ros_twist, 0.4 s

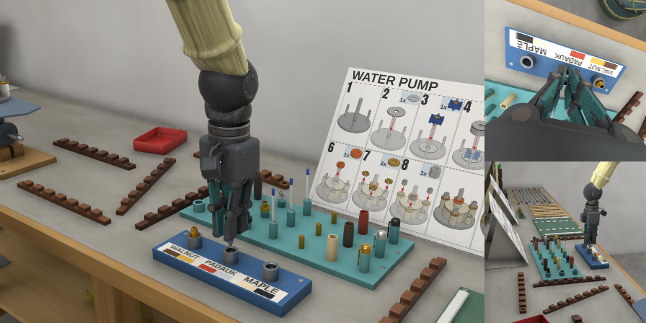R 703 -254 91, 0 0 -100, -18 98 0, 9. Base. Camera 185 -852 509, 63 69 -37, 74 -67 0

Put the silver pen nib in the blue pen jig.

twist: {linear: {x: 0.000, y: -0.001, z: -0.016}, angular: {x: 0.00, y: 0.00, z: 0.00}}
gripper: {position: 0.000}
cmd_vel: {linear: {x: 0.000, y: 0.000}, angular: {z: 0.000}}
